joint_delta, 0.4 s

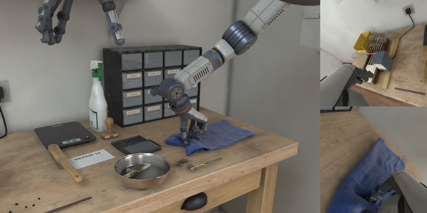R joints 40 13 -72 43 40 -93 164, 371 -213 20, 0 1 -100, -61 -80 0, 9, tips 15 30 126, 24 53 127, 7 56 126, -10 40 66, -21 39 59. L joints 54 53 -40 105 52 -84 36, 510 242 384, 0 0 -100, -100 0 0, 96, tips 15 12 123, 21 -106 124, 4 -106 125, -13 -107 122, -28 -104 102. Torso joints 845. Camera 280 721 414, 20 -94 -28, -98 -21 1

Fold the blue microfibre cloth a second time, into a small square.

R499496500488500507495491t501510497i498491497m499492497r499500499l500500500 L501498499498499499499500
